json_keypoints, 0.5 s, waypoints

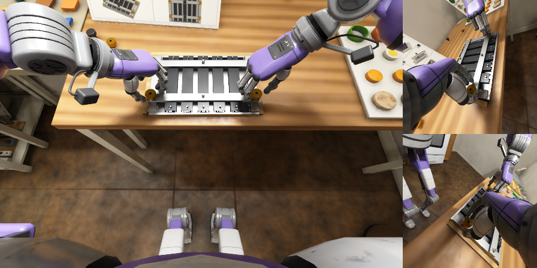R 392 -140 52, 0 0 -100, -23 97 0, 33, tips 15 22 124, 24 71 126, 7 71 126, -10 40 66. L 389 124 51, -1 1 -100, -62 79 1, 33, tips 15 -23 124, 24 -71 126, 6 -71 125, -10 -40 66. Base. Head 0 69. Camera 132 0 434, 36 0 -93, 0 -100 0
{"right": {"points": [391.5, -139.8, 172.3, 397.7, -165.6, 52.3, 385.5, -113.6, 52.3], "thumb": [14.8, 22.3, 124.2], "index": [23.6, 70.6, 125.5], "middle": [6.6, 70.6, 125.6], "ring": [-9.8, 40.2, 65.7]}, "left": {"points": [390.2, 122.9, 171.1, 372.9, 144.5, 51.4, 405.6, 102.8, 50.9], "thumb": [14.7, -23.0, 124.3], "index": [23.7, -71.0, 125.6], "middle": [6.5, -71.1, 125.3], "ring": [-9.9, -40.4, 65.8]}, "base": [0.0, 0.0, 0.000], "head": [-0.001, 1.200]}

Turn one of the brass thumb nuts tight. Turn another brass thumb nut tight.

{"right": {"points": [391.2, -137.9, 171.6, 415.6, -149.5, 51.7, 367.1, -127.5, 51.5], "thumb": [14.7, 22.2, 124.2], "index": [23.5, 70.5, 125.5], "middle": [6.6, 70.5, 125.6], "ring": [-9.8, 40.3, 65.4]}, "left": {"points": [391.7, 125.4, 171.2, 365.3, 125.2, 51.2, 418.5, 125.9, 51.2], "thumb": [14.6, -23.1, 124.3], "index": [23.6, -71.0, 125.6], "ring": [-10.5, -40.9, 65.3]}, "base": [0.1, 0.0, 0.000]}
